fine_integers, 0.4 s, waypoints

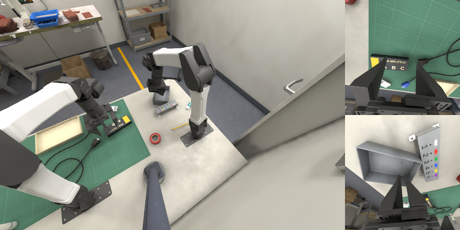R 377 -250 75, 3 17 -98, -98 17 0, 12. L 268 102 111, -5 3 -100, -7 100 3, 75. Camera -100 -36 632, 46 -28 -84, -52 -86 0
37725,-24994,7454,-19296,23011,1757,1215,26834,10159,11055,1111,-30918,-515,7500

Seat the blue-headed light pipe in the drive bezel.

37715,-24937,3689,-19296,23011,1757,1253,26859,10083,11050,1066,-31061,-602,7500
